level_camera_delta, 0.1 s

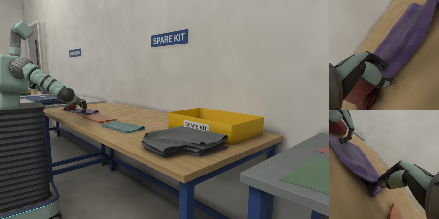R -639 295 1886, 17 87 47, 30 -50 81, 0, tips 11 36 105, 19 43 106, 4 36 104. L -805 335 2045, 5 100 4, -83 6 -55, 34, tips 12 -16 104, 18 -63 105, 3 -62 105. Base. Camera 349, 0 16 99, 100 0 0

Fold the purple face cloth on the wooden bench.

R500500500t505526487i498481491m501495497 L503501502500500500493t500496500i500505500m500504500 B500500500
